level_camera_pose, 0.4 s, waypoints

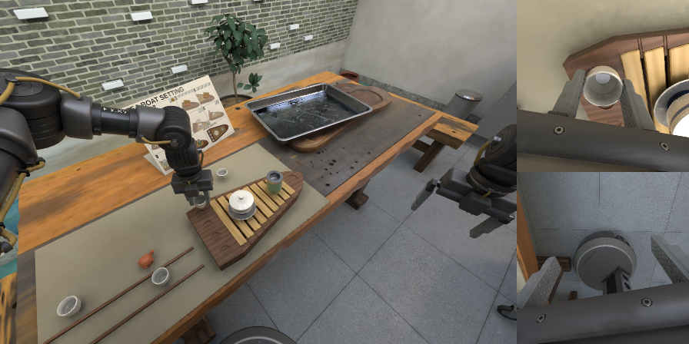R 439 427 259, 0 100 0, 79 0 -61, 110. L -193 558 403, 0 100 1, 99 0 14, 42. Base. Head 1 46. Camera 659, 0 72 69, 100 0 0
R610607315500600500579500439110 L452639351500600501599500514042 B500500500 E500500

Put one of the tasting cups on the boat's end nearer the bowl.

L450641347500600500599500514037
